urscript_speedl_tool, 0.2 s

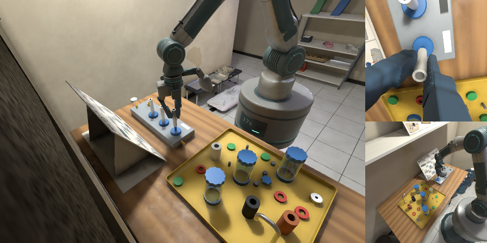R -46 434 574, 0 100 0, 97 0 26, 15. Base. Camera 569, -3 64 77, 100 4 0

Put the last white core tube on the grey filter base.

speedl(in_tool([0.002, 0.002, 0.023, 0.00, 0.00, 0.00]), a=5)
rq_move(255)
set_base([0.000, 0.000, 0.00])
